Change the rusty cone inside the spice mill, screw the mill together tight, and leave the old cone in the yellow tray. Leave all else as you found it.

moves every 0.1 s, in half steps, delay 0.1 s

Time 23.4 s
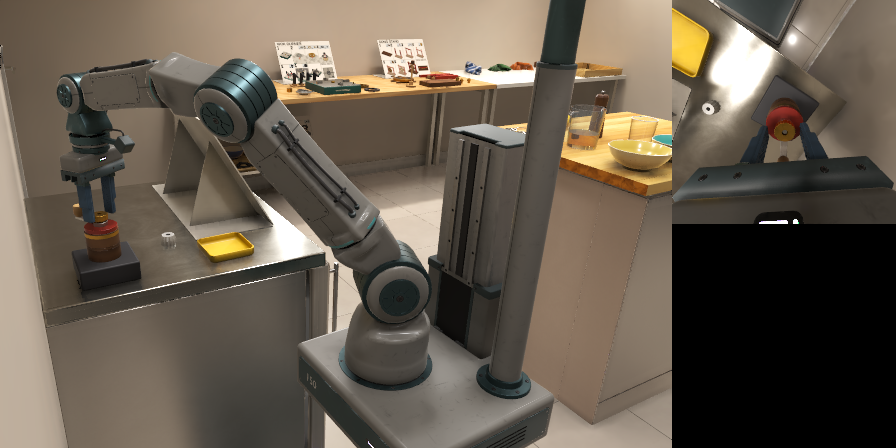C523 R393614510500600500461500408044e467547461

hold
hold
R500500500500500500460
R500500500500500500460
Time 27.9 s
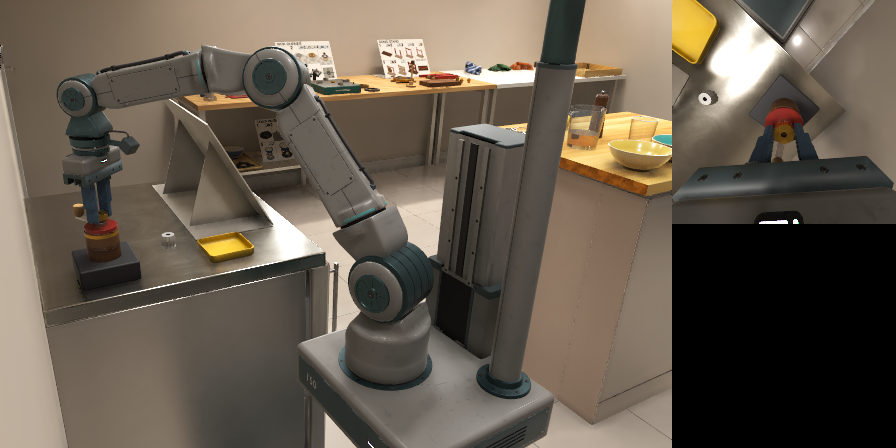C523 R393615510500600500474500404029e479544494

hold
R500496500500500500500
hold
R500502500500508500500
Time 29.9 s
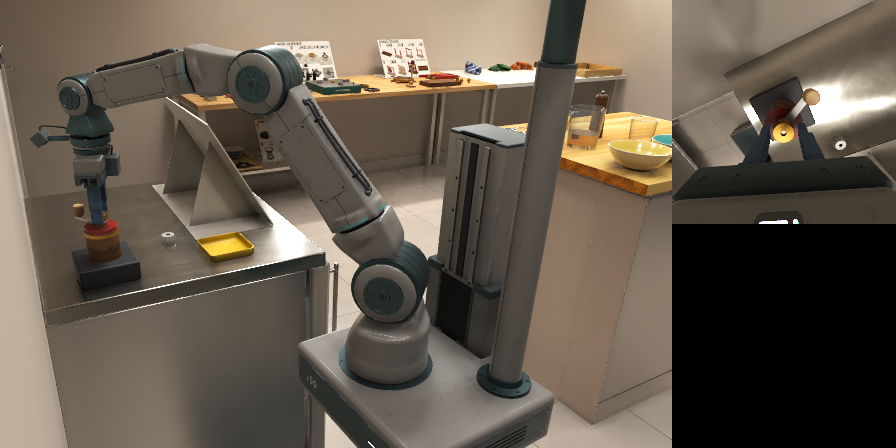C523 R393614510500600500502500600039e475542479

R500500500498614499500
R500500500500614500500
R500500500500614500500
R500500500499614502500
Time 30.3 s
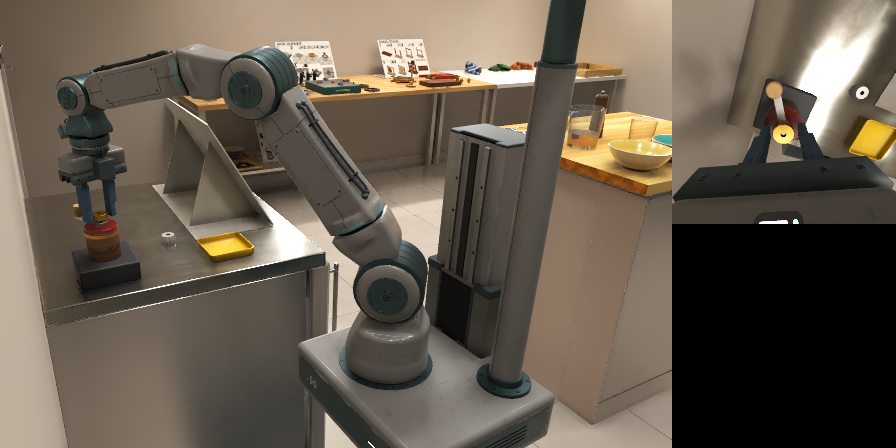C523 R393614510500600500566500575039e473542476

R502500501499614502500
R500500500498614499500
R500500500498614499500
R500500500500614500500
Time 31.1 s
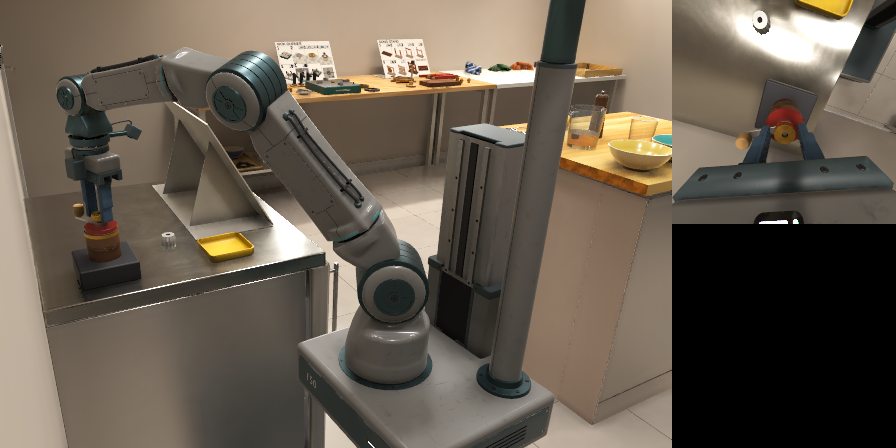C523 R393614510500600500572500431039e470544468

R500502500500614500500
R499502502500614500500
R500500500500614500500e492508485
R502498501500608500500
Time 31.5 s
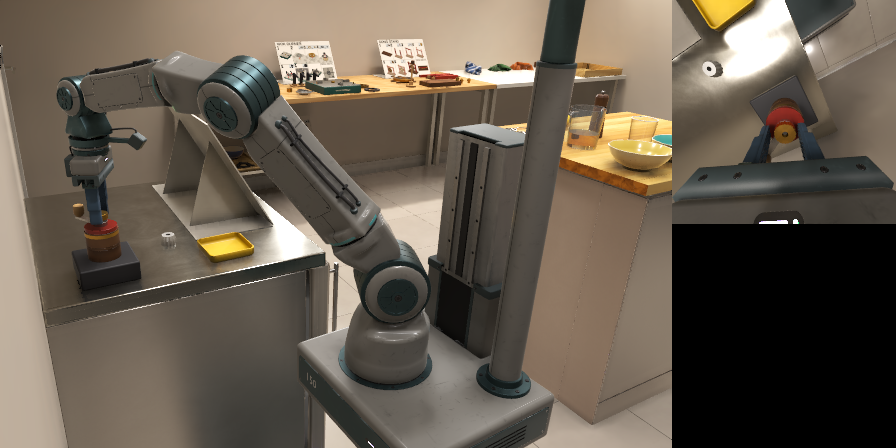C523 R393614510500600500501500400039e467546463

R499500502500570500500
R500502500500528500500
R501500498
R502498501500500500461
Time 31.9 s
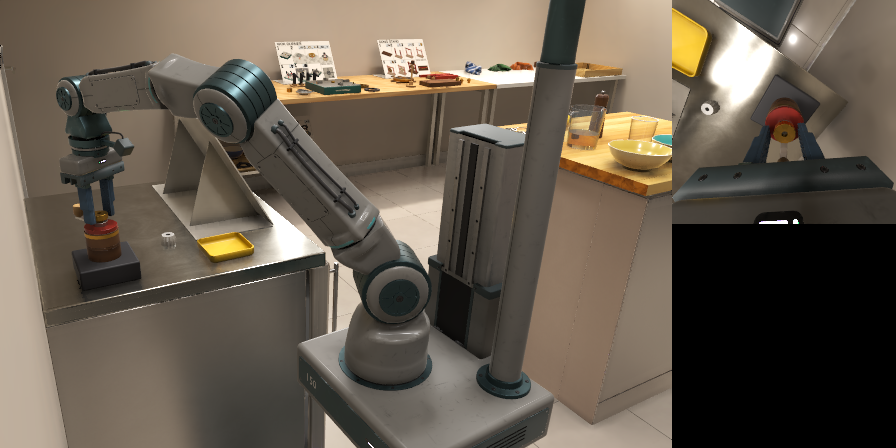C523 R393614510500600500460500408039e466547462

hold
hold
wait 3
R501500502500456500500
R501500502500410500500
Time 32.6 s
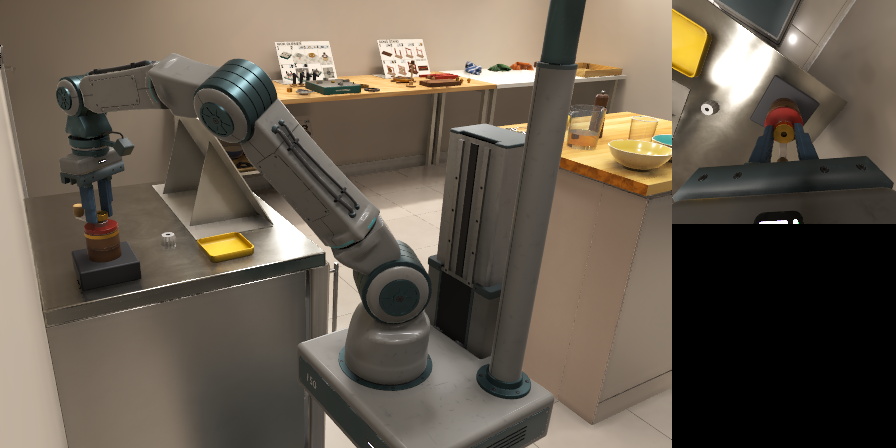C523 R393614509500600500461500408029e466547461

R501500502500386500500
R501500502500386500500
R501500502500386500500
R501500502502384501500
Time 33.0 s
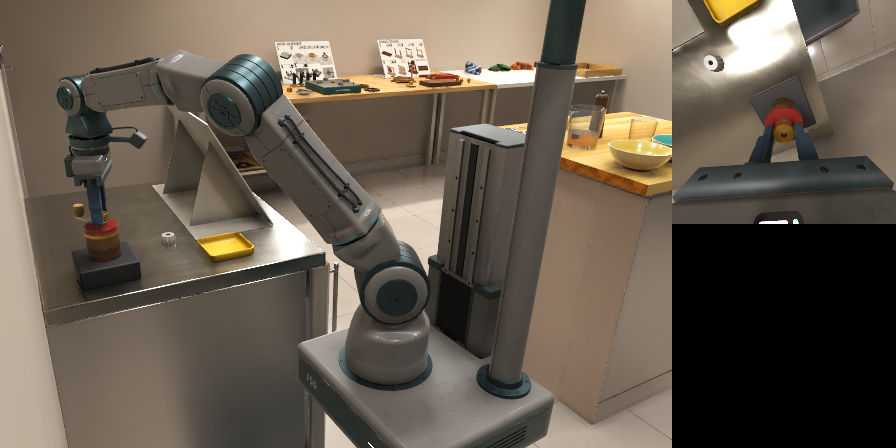C523 R393614509500600500528500404029e469545465

R501500502502384501500
R499498502502384501500
R499498502502384501500
R499498502502384501500
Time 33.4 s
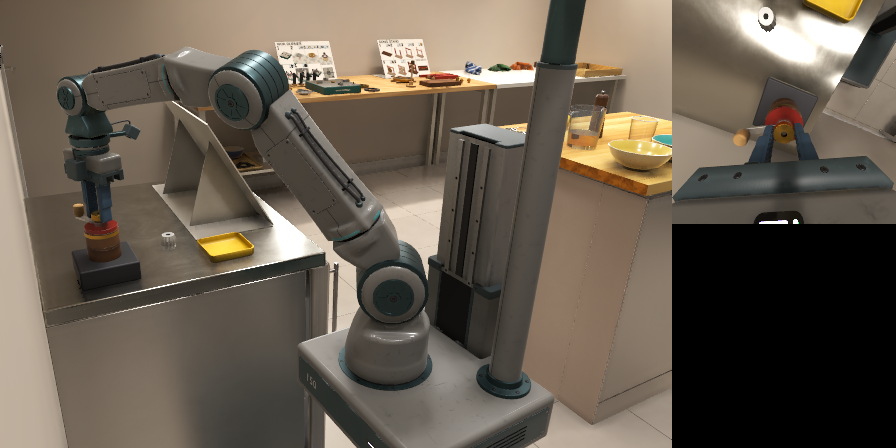C523 R393614509500600499588500453029e471544470

R499498502502386501500
R499498502502386501500
R499498502502386501500
R499498502502386501500
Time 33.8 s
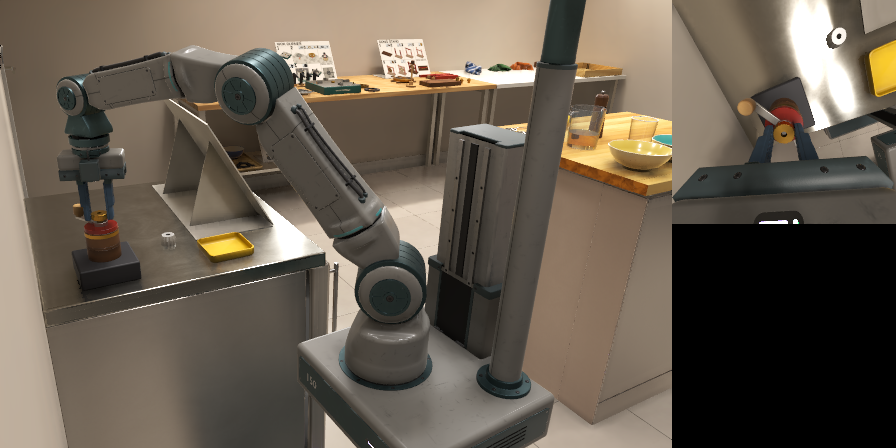C523 R393614510500600499591500541029e473543474

R499498502502386501500
R499498502502384501500
R499498502502384501500
R499498502502386501500
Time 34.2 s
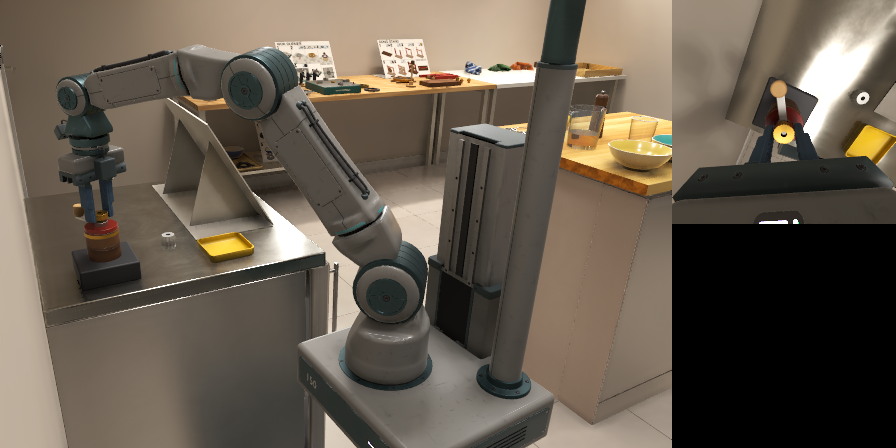C523 R393614510500600499543500590029e474543477

R499498502502386501500
R499498502502386501500
R499498502502386501500
R499498502502386501500
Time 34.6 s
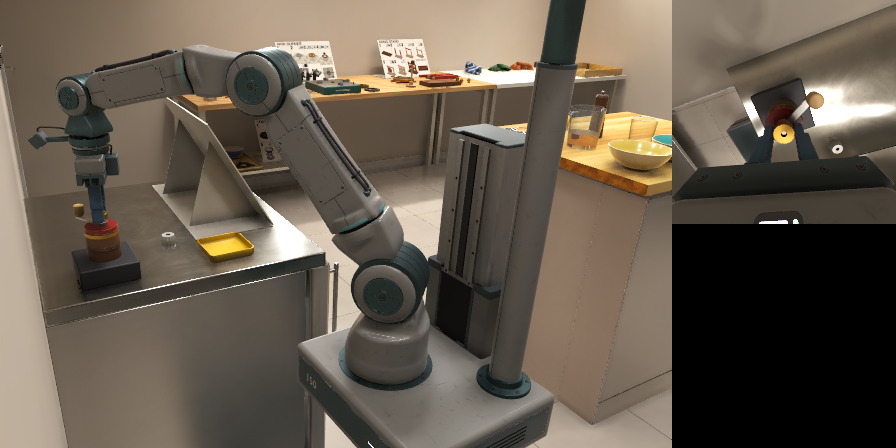C523 R393614510501600499456501590029e475543482

R499498502502386501500
R499498502502386501500
R499498502502386501500
R499498502501386502500e512500524
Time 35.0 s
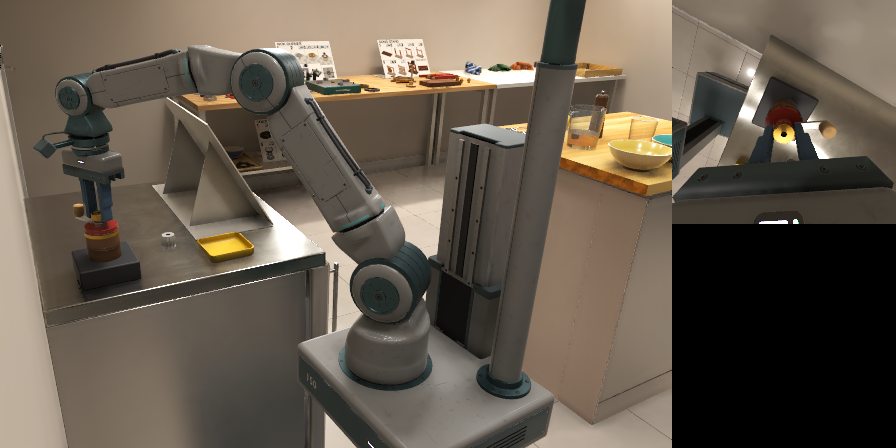C523 R393614510501600499405501531029e476543486

R499498502501386502500
R499498502501384502500
R499498502502384501500
R499498502502386501500
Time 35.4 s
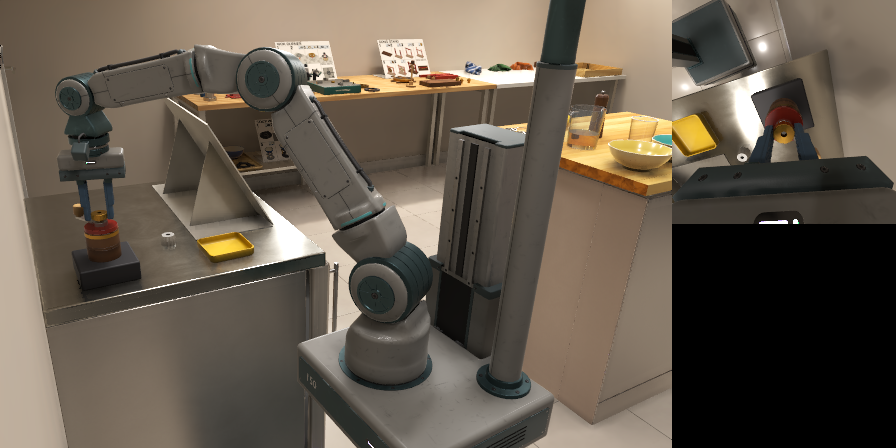C523 R393614510501600500408500462029e478543490

R499498502502386501500
R499498502502394501500
R499498502502430501500
hold
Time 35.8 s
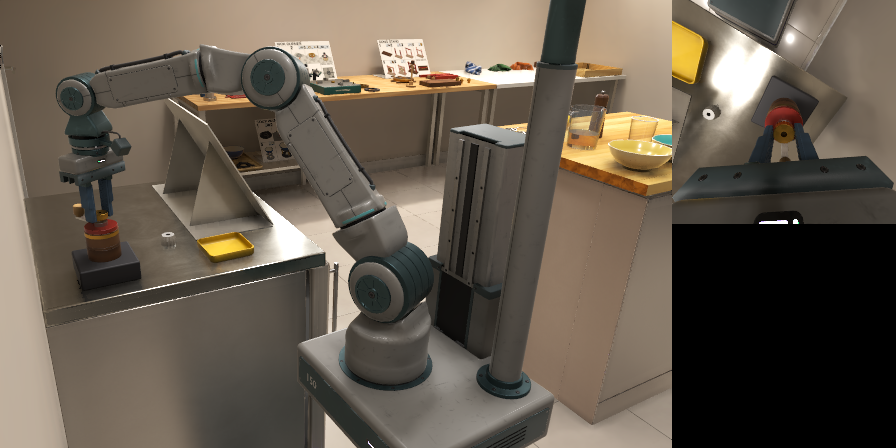C523 R393614510500600500469500405029e479544494

hold
hold
R499498502500500500510
hold
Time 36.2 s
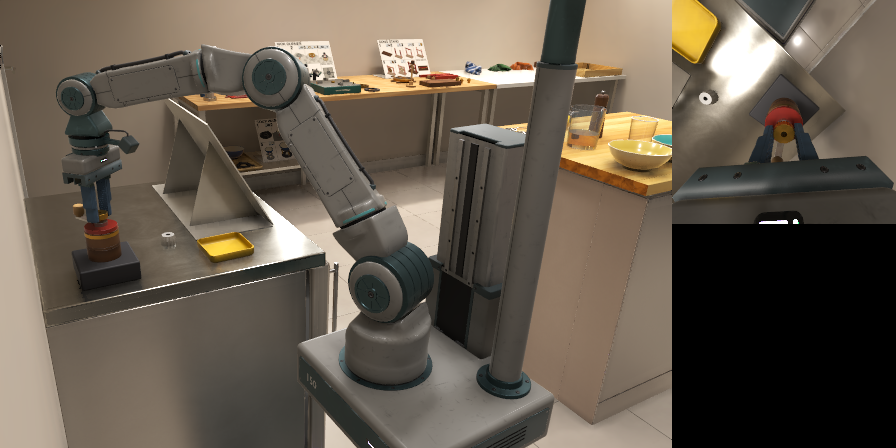C523 R393614510500600500474500403031e479544494

hold
R501500498
R501500498500524500500
R500500500500568500500
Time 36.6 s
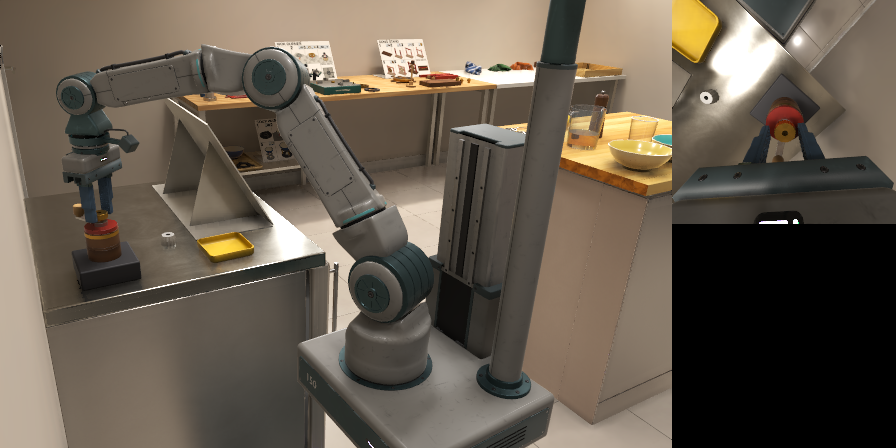C523 R393614510500600500473500404039e479544494

R501500498500600500500
R501500498500612500500
R500500500499614502500
R500500500499616502500
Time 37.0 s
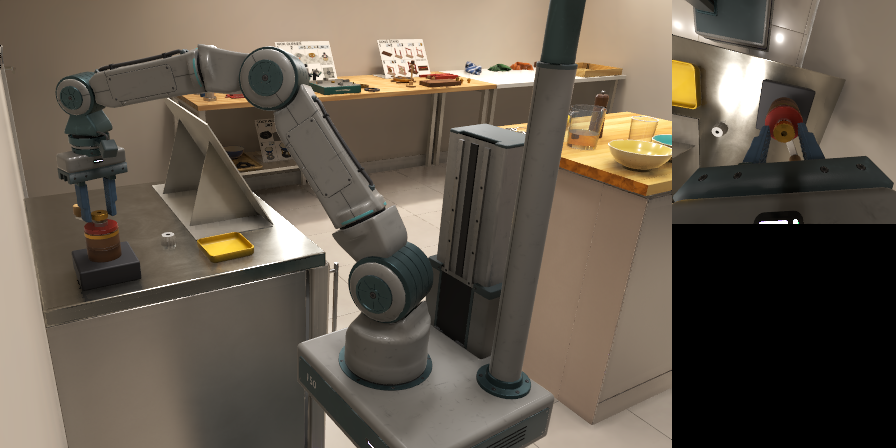C523 R393614510500600500425500434039e478543491

R500500500500614500500
R500500500500614500500
R500500500498614499500
R500498500498614501500
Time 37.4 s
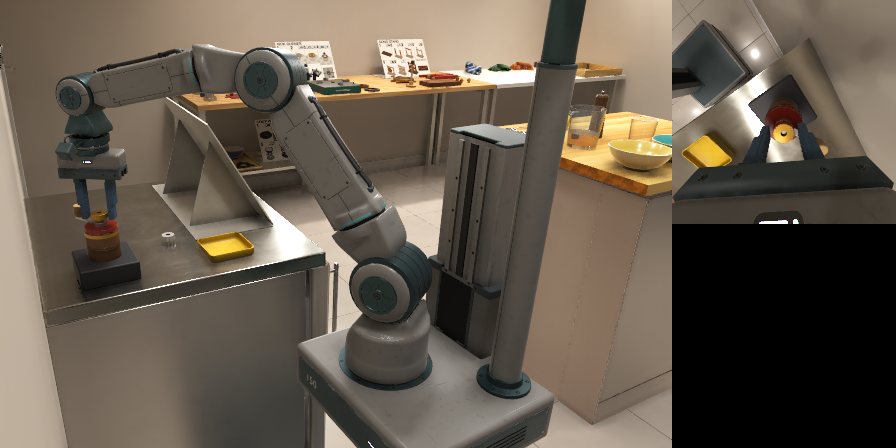C523 R393614510500600500402500519039e477543485

R500498500500614500500e498498487
R500500500500614500500
R502502501500614500500
R500500500498614499500
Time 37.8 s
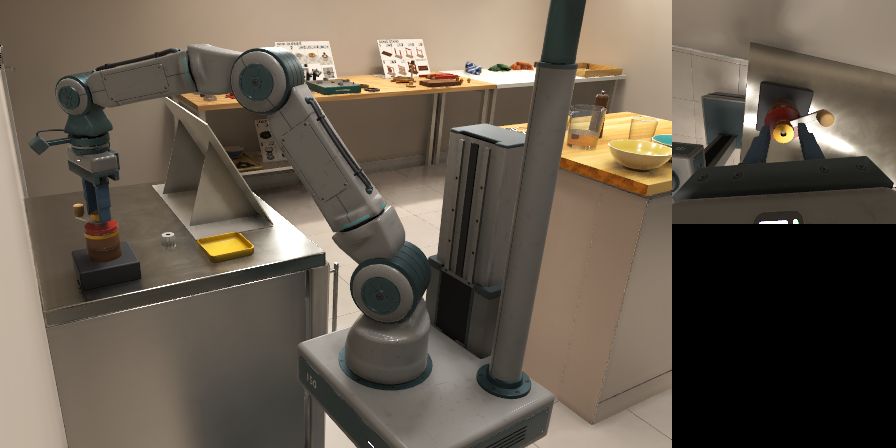C523 R393614510500600500437500578039e476542483

R501500498498614499500
R500500500499614502500
R500500500499614502500
R500498500500614500500
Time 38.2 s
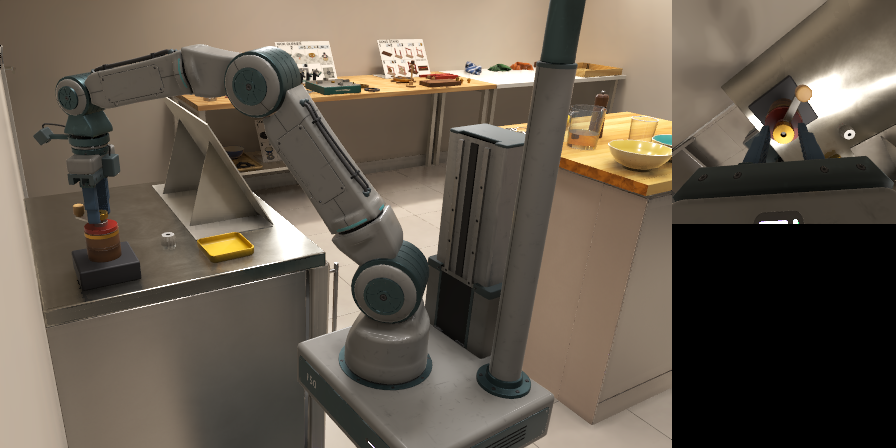C523 R393614510500600500512500599039e475542479

R500502500498614499500
R500502500498614499500
R502500501500614500500
R500498500500614500500
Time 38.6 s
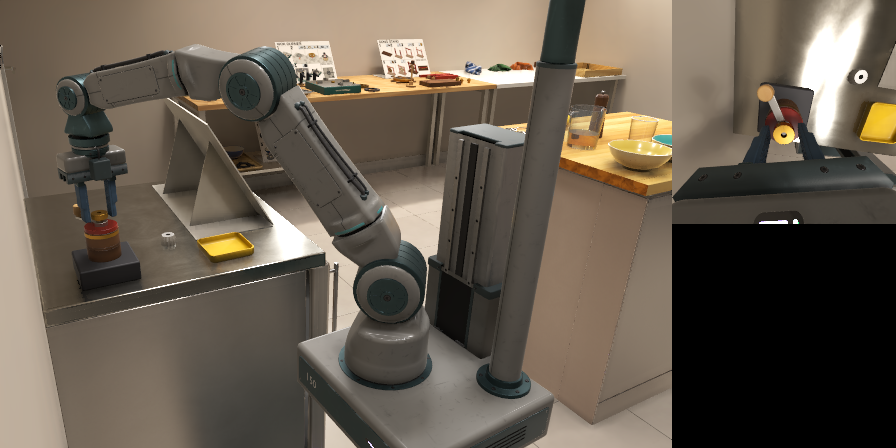C523 R393614510500600500580500560039e473543475

R500500500499614502500
R500500500499614502500
R500500500500614500500
R500500500500614500500
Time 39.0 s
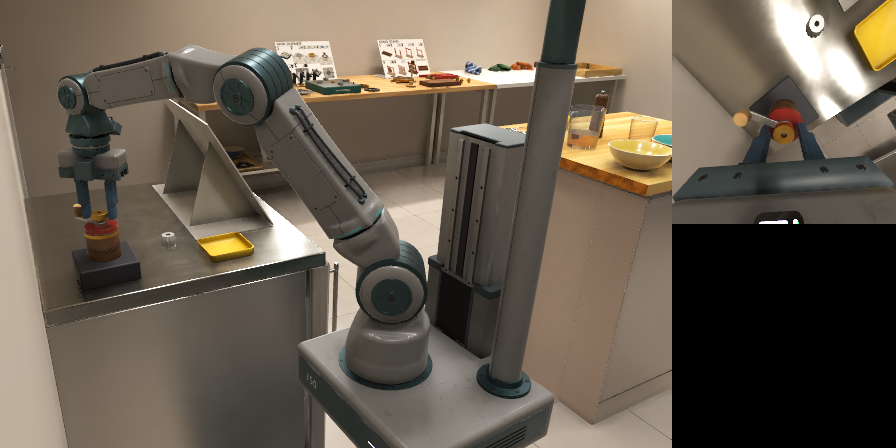C523 R393614510500600500599500484039e471543471

R500500500500614500500
R502500501498614501500
R500500500498614501500
R500502500500614500500
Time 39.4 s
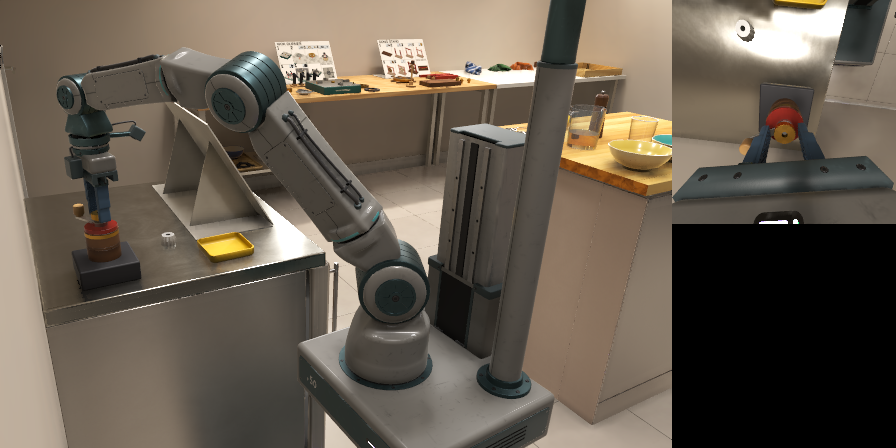C523 R393614510500600500557500418039e469544467

R500500500501614498500
R500500500500614500500
R500500500500590500500
R500500500500548500500
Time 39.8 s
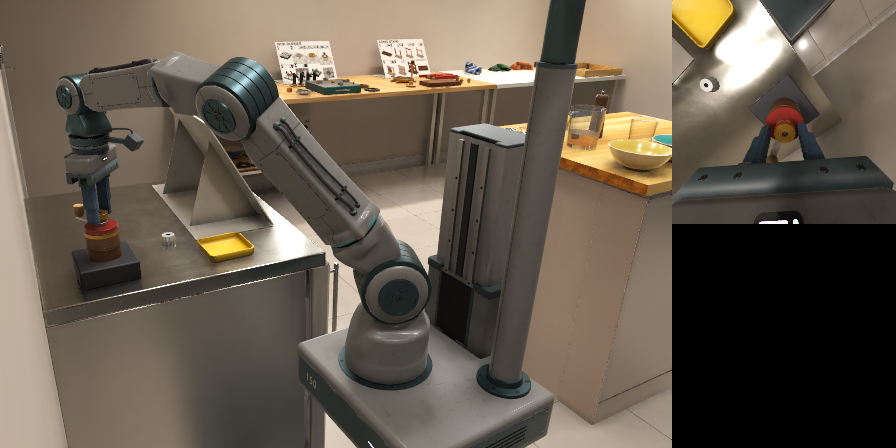C523 R393614510500600500481500402039e467546462

R500500500
hold
R500500500500500500461
R500500500
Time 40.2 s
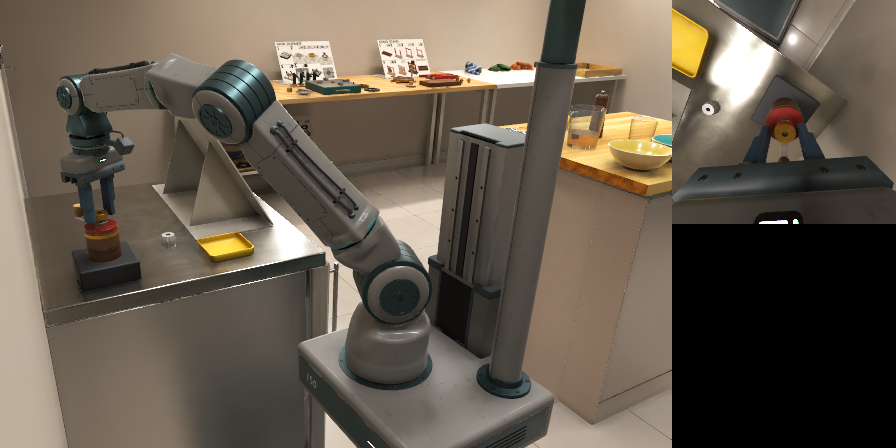C523 R393614510500600500460500408039e466547461

hold
hold
hold
hold
R501500502500454500500
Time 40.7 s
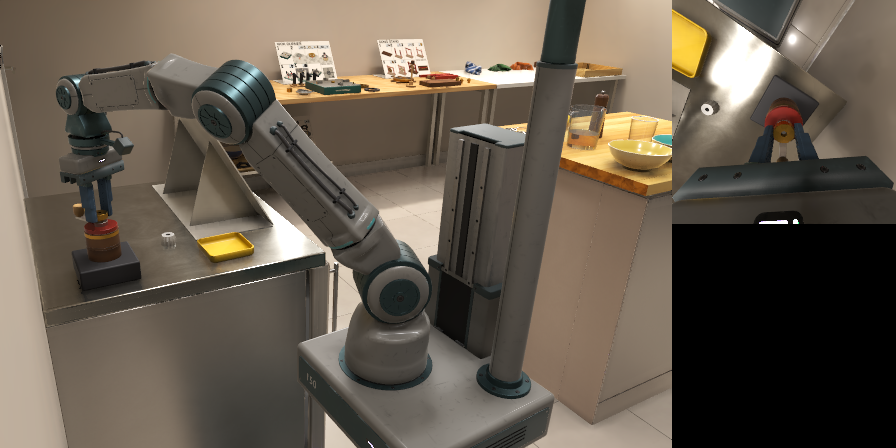C523 R392614510500600500460500408029e466547461

R501500502500410500500
R501500502500386500500
R501500502502386501500
R501500502502386501500
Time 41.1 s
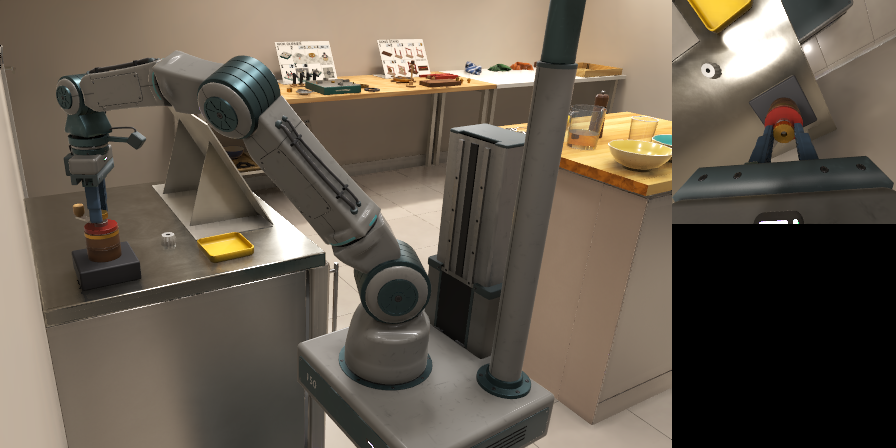C523 R392614509500600500519500402029e467546464

R501500502502386501500
R501500502502384501500
R501498502502384501500
R501498504502386501500e513494527
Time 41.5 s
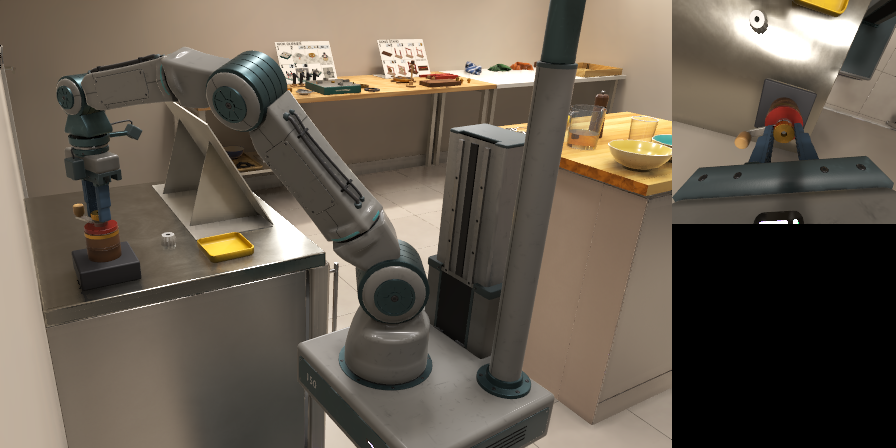C523 R393614509500600499584500445029e470544468

R501498504502386501500
R501498504502386501500
R499498504502386501500
R499498504502386501500
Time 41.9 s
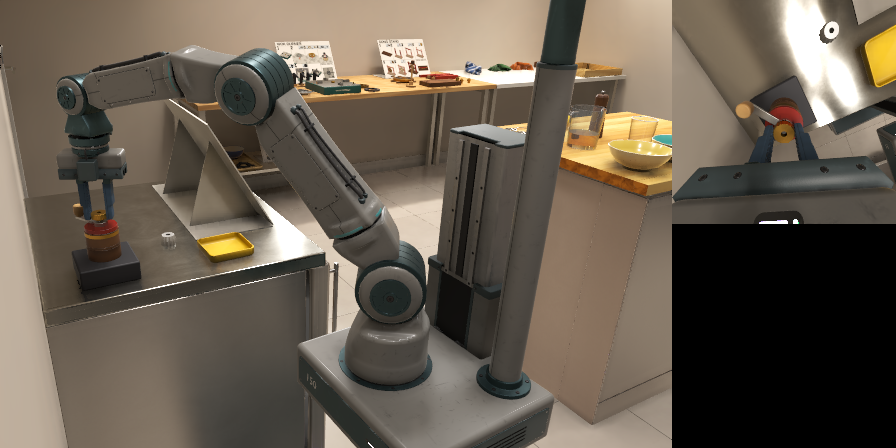C523 R393614509500600499598500522029e472543473

R499498504502386501500
R499498504502386501500
R499498504502386501500
R499498504502384501500
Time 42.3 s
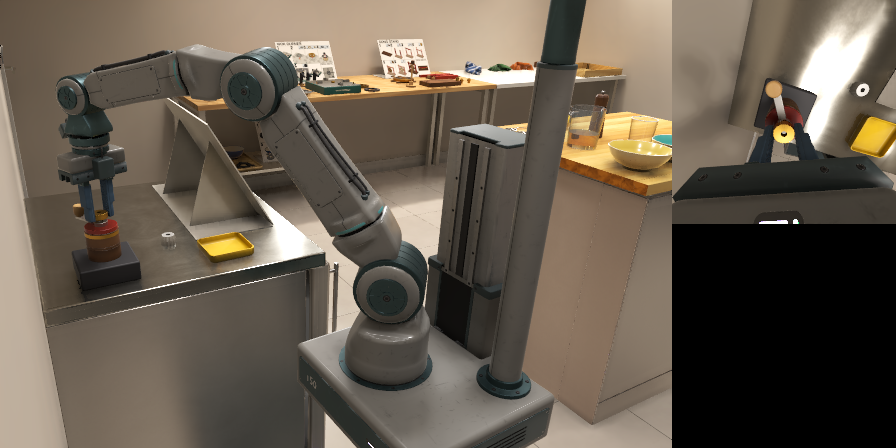C523 R393614510501600499544500590029e474543477

R499498502502384501500
R499498502502386501500
R499498502502386501500
R499498502502386501500
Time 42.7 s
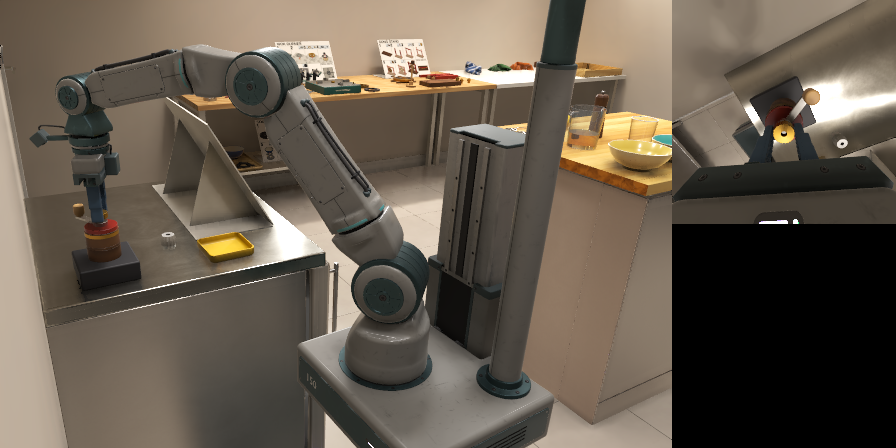C523 R393614510501600499465501594029e475543481

R499498502502386501500
R499498502501386502500
R499498502501386502500
R499498502502386501500
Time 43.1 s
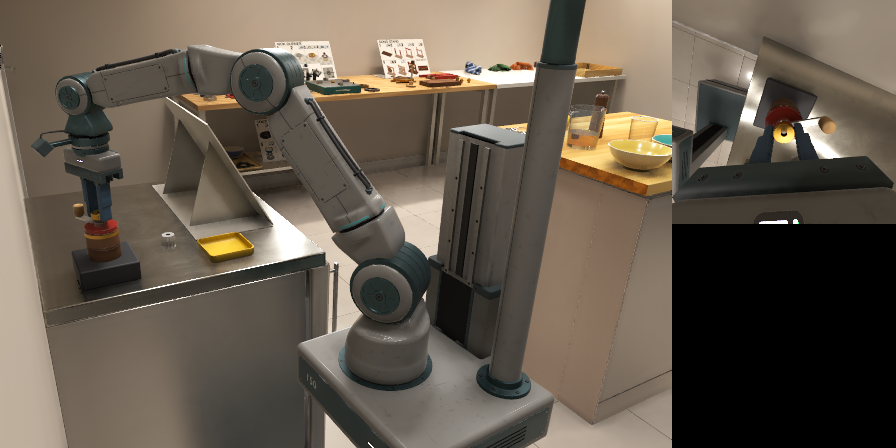C523 R393614510501600499413501549029e476543484

R499498502502386501500e509502526
R499498502502386501500
R500498500502386501500
R500498500502386501500
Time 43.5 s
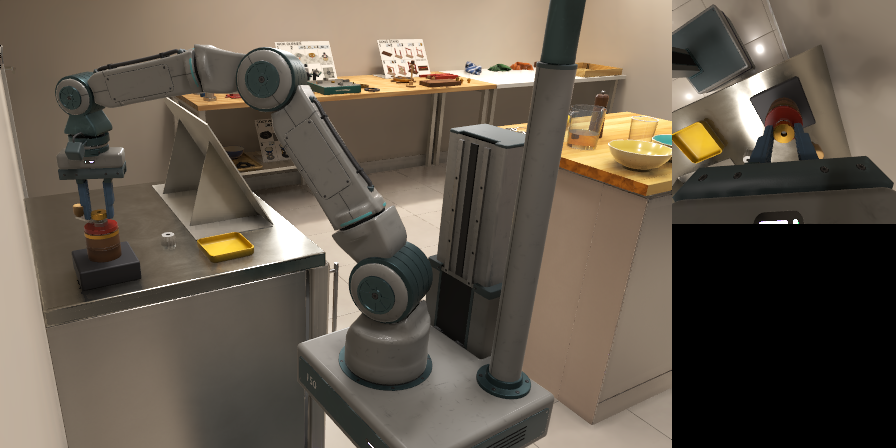C523 R393614510501600500404501471029e477543489

R500498500500386500500
R500498500500384500500
R500498500502392501500
R499498502500430500500
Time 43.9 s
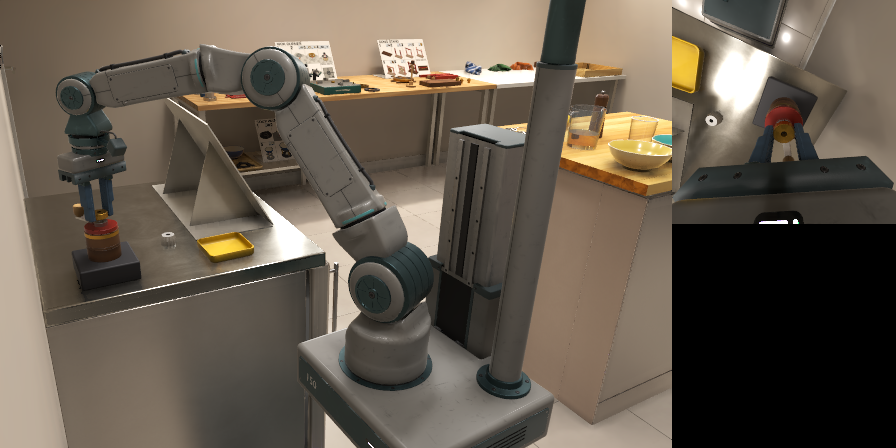C523 R393614510500600500462500407029e479544494

R499498502500472500500
hold
hold
R499498502502500501510
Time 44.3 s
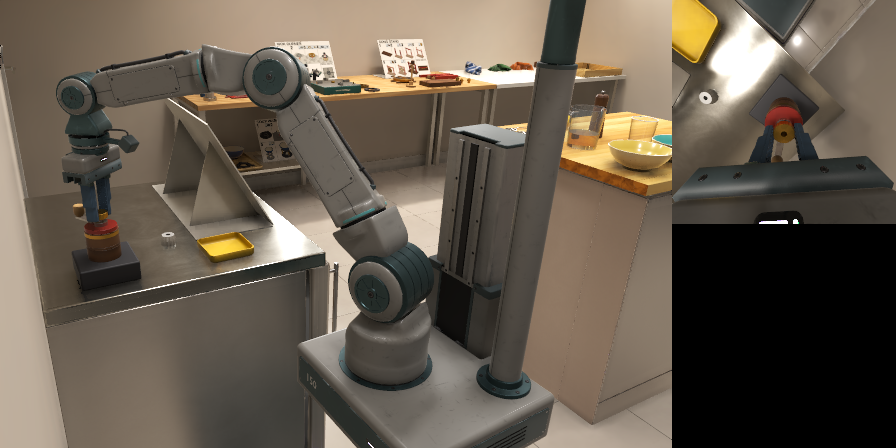C523 R393614510500600499474500403029e479544495

hold
R501498498500508500500
R501500498498546499500
R500500500498586499500
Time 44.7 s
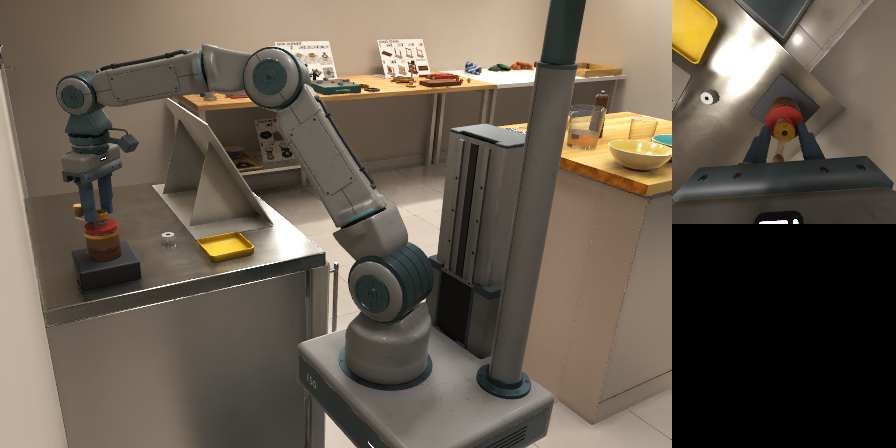C523 R393613510500600500470500405039e479544494

R500500500500610500500
R501500498500614500500
R501500498500614500500
R500500500499614502500
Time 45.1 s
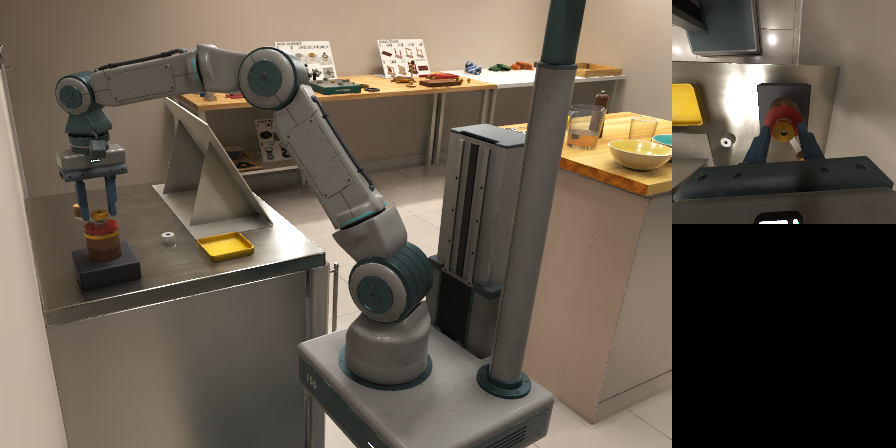C523 R393614510500600500408500460039e478543489

R500500500499614502500
R502500501500614500500
R502500501498614499500
R500500500498614499500
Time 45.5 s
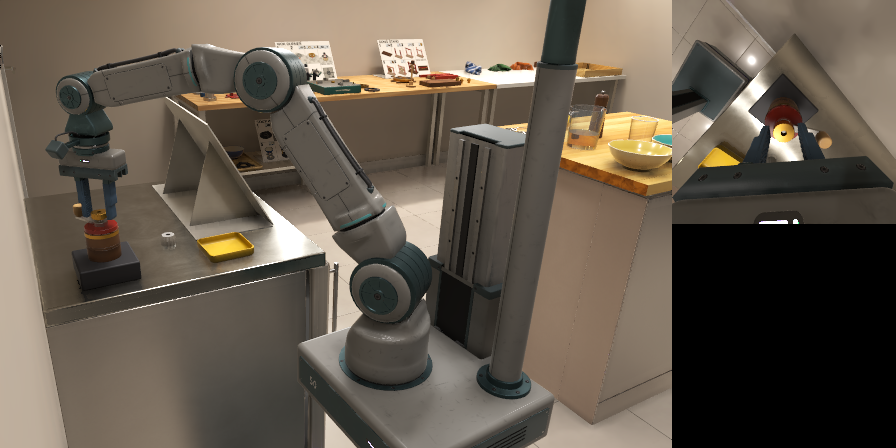C523 R393614510500600500407500538039e477543485

R500500500499614502500
R500500500500614500500
R500500500500614500500
R500500500498614499500
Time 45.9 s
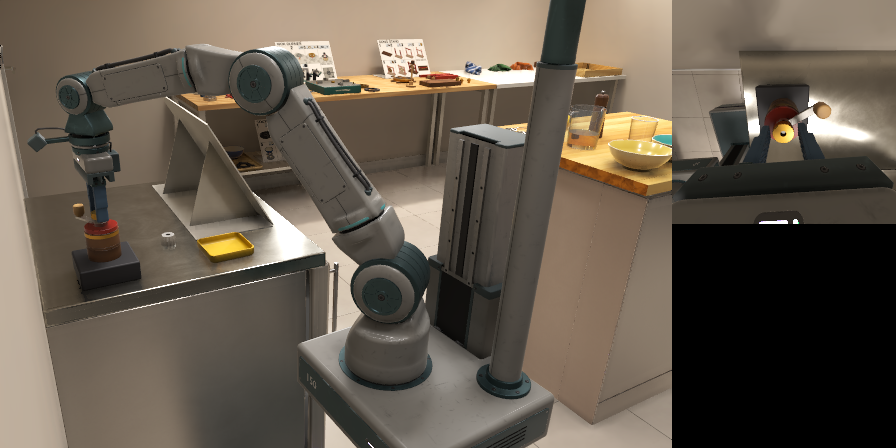C523 R393613510500600500454500589039e476542482

R500500500500614500500e495500488
R500500500500614500500
R500500500499614502500
R500500500498614501500
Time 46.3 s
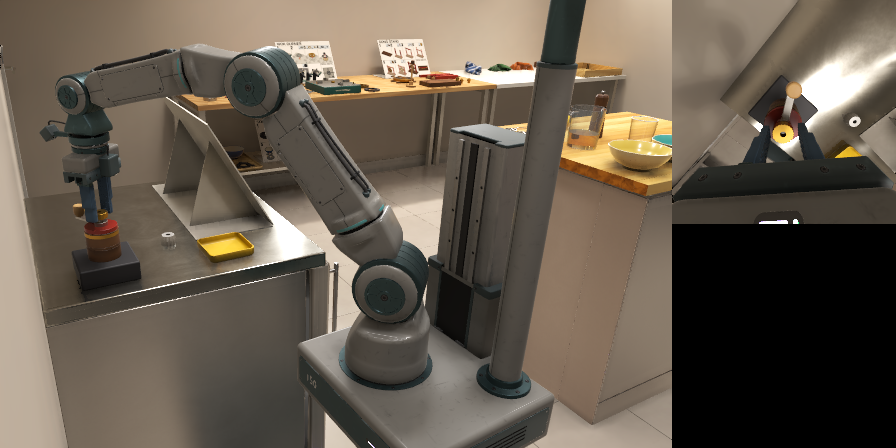C523 R393614510500600500532500595039e474542479

R500500500498614501500
R500500500500614500500
R500500500500614500500
R500500500500614500500
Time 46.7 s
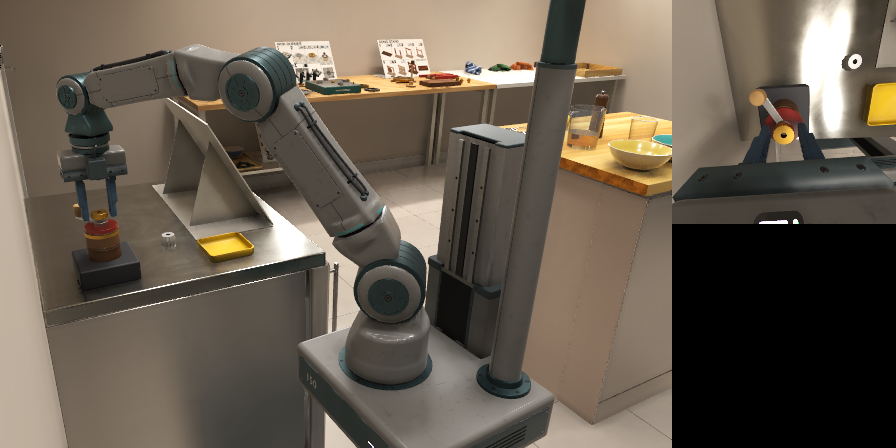C523 R393614510500600500590500543039e473543475

R502500501500614500500
R500500500500614500500
R500500500499614502500
R500500500499614502500
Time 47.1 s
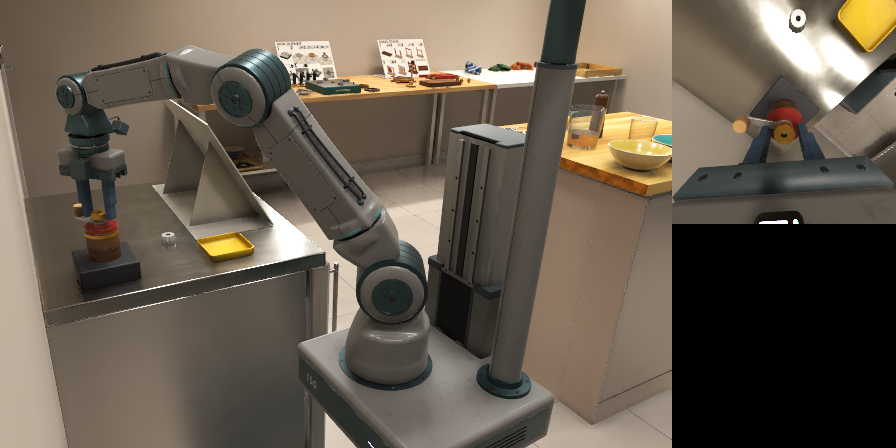C523 R393613510500600500590500456039e471544470

R500500500498614501500
R500500500498614499500
R500500500500614500500
R500502500500614500500
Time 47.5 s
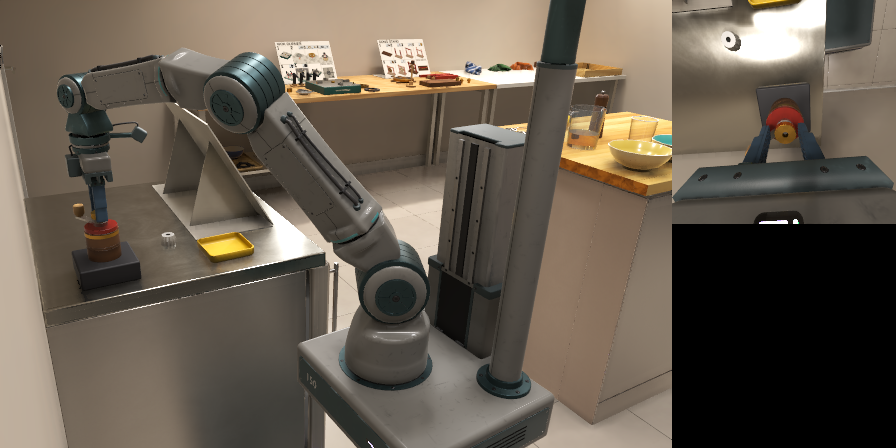C523 R393613510500600500540500408039e469545467

R500500500500614500500
R501500502500608500500
R500500500500570500500
R501500498500528500500
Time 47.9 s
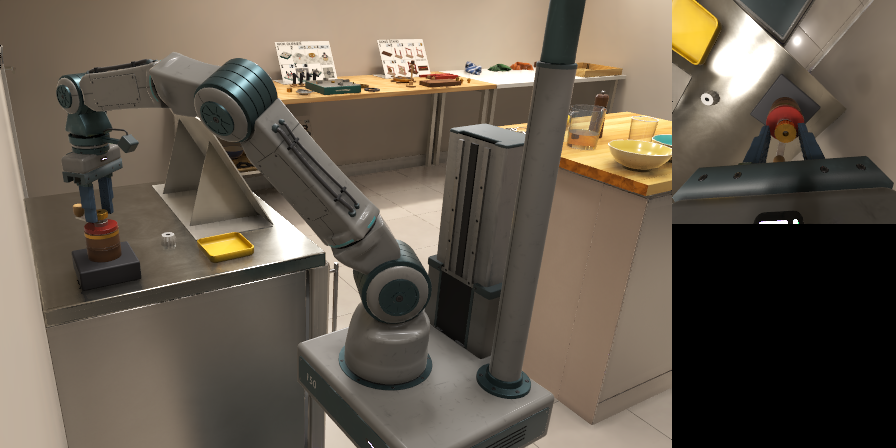C523 R393614510500600500463500407039e466547461

hold
R500500500500500500461
hold
hold
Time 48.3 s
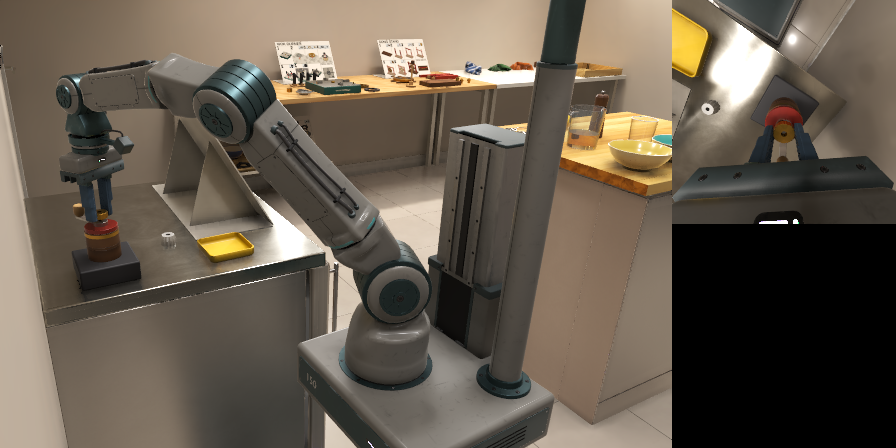C523 R392614510500600500461500408028e466547461

hold
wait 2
R501500502500456500500
R501500502500410500500
R501498502500386500500
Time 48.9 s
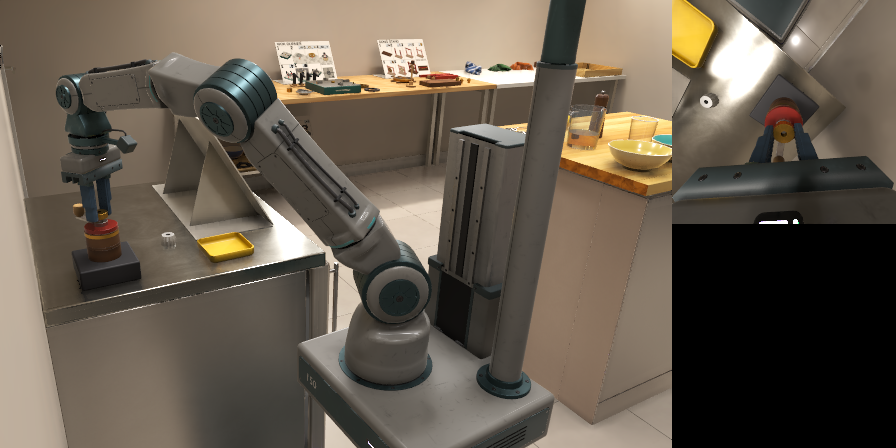C523 R392614510500600500479500402028e466547462

R501498502502386501500
R501498502502386501500
R501498502502384501500
R501498502502384501500
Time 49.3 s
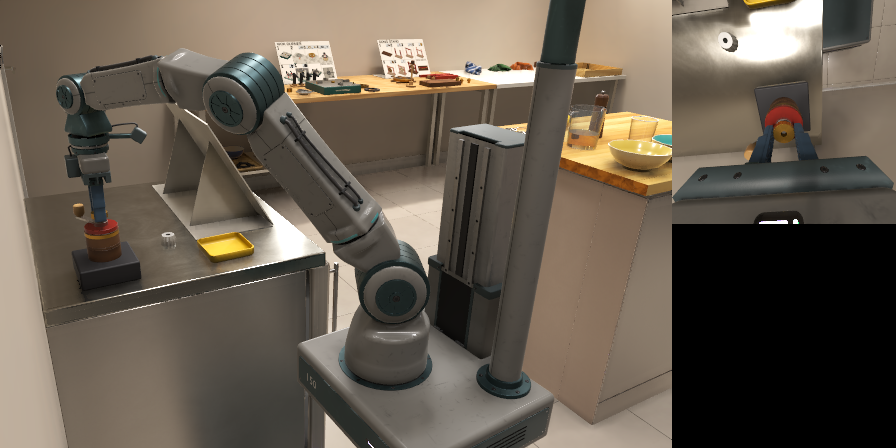C523 R392614509500600500555500417028e469545466

R501498504502384501500
R501496504502386501500
R501496504502386501500
R501496504502384501500
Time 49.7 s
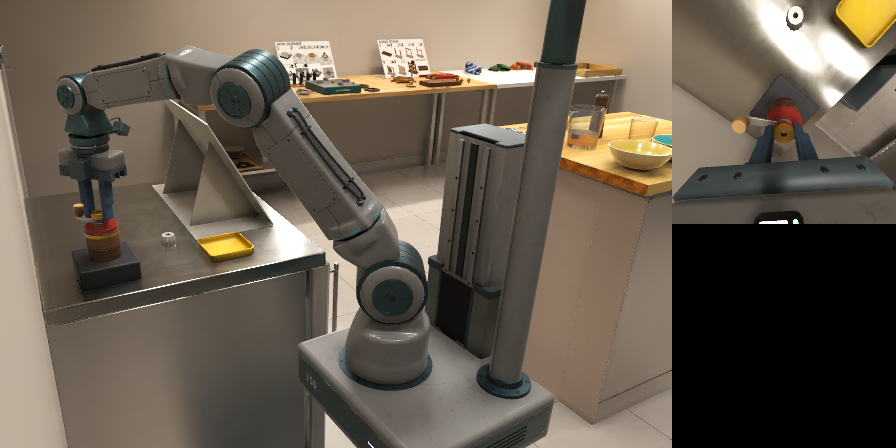C523 R393614509500600499600500491028e471543471

R499496504502384501500
R499496504502384501500
R499496504502386501500
R499496504501386502500
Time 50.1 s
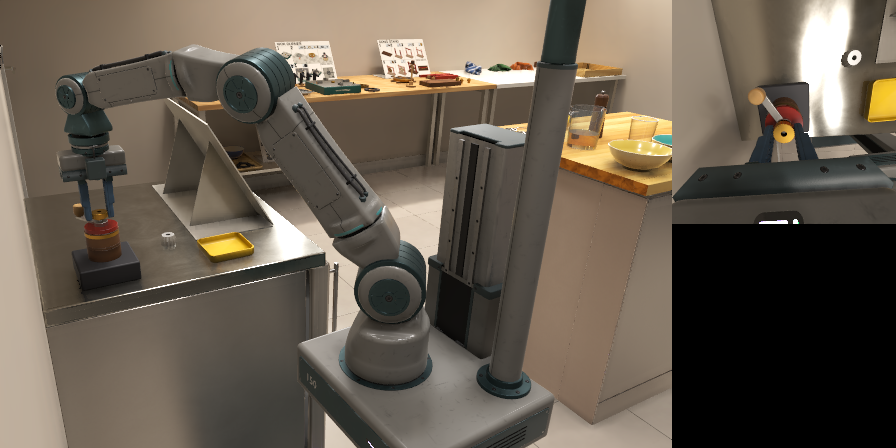C523 R393614509501600499581500558028e472543474

R499496504501384502500e514496525
R499494504501384502500
R499494504501384502500
R497494503501386502500
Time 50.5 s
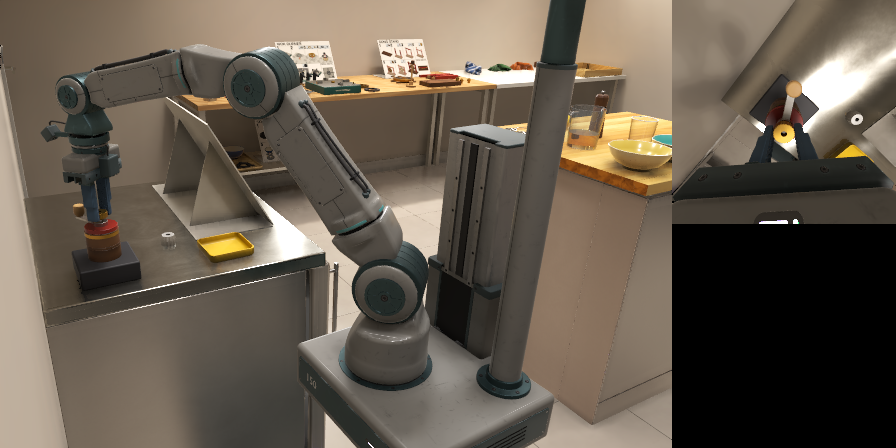C523 R393614510501600499515501599028e474543479

R497494503502386501500
R498494501501384502500
R498494501501384502500
R498494501501384502500
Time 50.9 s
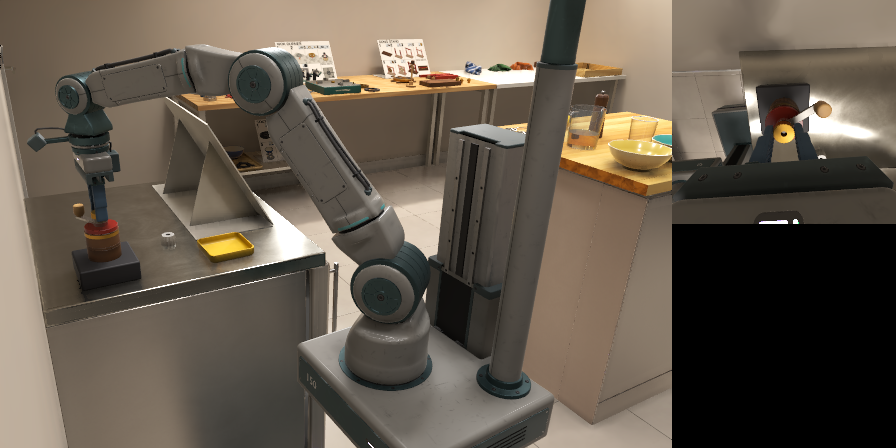C523 R393614510501600499439501579028e476543482

R498492501502386501500
R498492501502386501500
R498492501501386502500
R499492502501386502500
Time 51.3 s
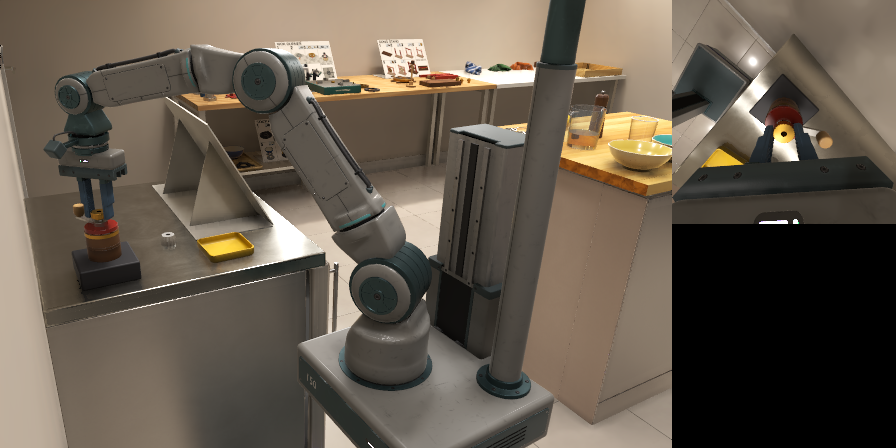C523 R393614510501600500401501511028e477543486

R499492502502386501500
R499492502502386501500
R500492500501386502500e509504527
R500492500502386501500e509504527
